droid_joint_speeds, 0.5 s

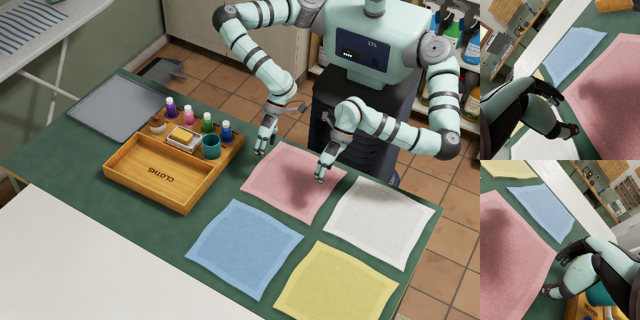R joints 105 55 -93 112 -146 81 -111, 546 -103 96, 0 0 -100, 100 -3 0, 45, tips 13 11 104, 18 69 105, 4 68 105. L joints 70 43 -47 111 79 -116 105, 545 97 100, 0 0 -100, -100 2 0, 45, tips 13 -11 104, 18 -68 105, 4 -68 105. Torso joints 192. Base. Camera 1558 480 1333, -55 -38 -74, -55 84 -2

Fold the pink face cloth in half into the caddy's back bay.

[-0.19, -0.11, -0.08, -0.06, -0.22, -0.09, 0.16, 0.44, 0.000, 0.000, 0.000, 0.000, 0.000, 0.000, 0.000, 0.000, 0.000, -0.17, -0.12, -0.10, -0.12, -0.36, 0.24, -0.13, 0.44, 0.000, 0.000, 0.000, 0.000, 0.000, 0.000, 0.000, 0.000, 0.000, 0.000, 0.000, 0.000, 0.000]
